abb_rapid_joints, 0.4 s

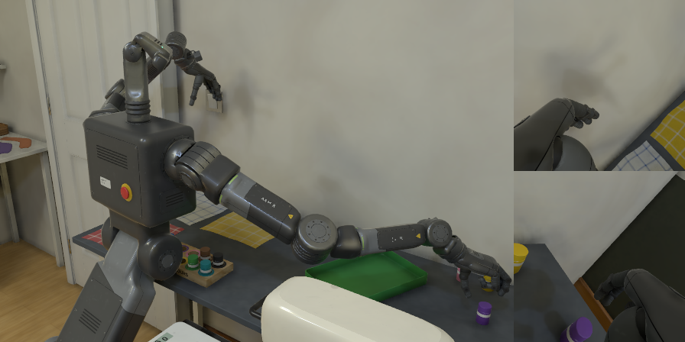R joints 28 60 -4 48 28 -44 33, 447 -804 93, 14 -20 -97, 54 -81 24, 60, tips 15 9 124, 24 84 125, 6 84 125, -10 40 66, -22 39 60. L joints 99 48 -51 113 80 -109 53, 419 201 445, 0 0 -100, -99 10 0, 96, tips 15 12 123, 21 -106 124, 4 -106 125, -13 -107 122, -28 -104 102. Torso joints 327. Base. Camera -760 -1121 831, 69 63 -35, 67 -74 0
T_ROB_R: MoveAbsJ [28.3,59.9,-3.5,47.7,28.3,-43.9,32.7], vmax, fine, tool0;
T_ROB_R: g_MoveTo 59.8;
T_ROB_R: Set_thumb [14.7,9.3,124.3];
T_ROB_R: Set_index [23.8,84.2,125.2];
T_ROB_R: Set_middle [6.2,84.1,125.4];
T_ROB_R: Set_ring [-10.0,40.0,65.9];
T_ROB_R: Set_little [-21.7,39.5,59.6];
T_ROB_L: MoveAbsJ [98.7,47.6,-51.4,113.4,79.8,-108.8,53.0], vmax, fine, tool0;
T_ROB_L: g_MoveTo 96.0;
T_ROB_L: Set_thumb [15.1,12.0,123.1];
T_ROB_L: Set_index [21.1,-105.7,124.2];
T_ROB_L: Set_middle [4.0,-106.2,125.3];
T_ROB_L: Set_ring [-12.5,-106.9,121.6];
T_ROB_L: Set_little [-28.1,-104.4,102.2];
Set_torso [326.7];
Set_base [0.0,0.0,0.0];

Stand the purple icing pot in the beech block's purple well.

T_ROB_R: MoveAbsJ [31.6,58.8,-4.7,43.6,27.5,-42.0,30.9], vmax, fine, tool0;
T_ROB_R: g_MoveTo 60.0;
T_ROB_R: Set_thumb [14.7,9.1,124.3];
T_ROB_R: Set_index [23.8,83.7,125.6];
T_ROB_R: Set_middle [6.4,83.7,125.4];
T_ROB_R: Set_ring [-10.1,40.4,65.7];
T_ROB_R: Set_little [-21.4,39.5,59.6];
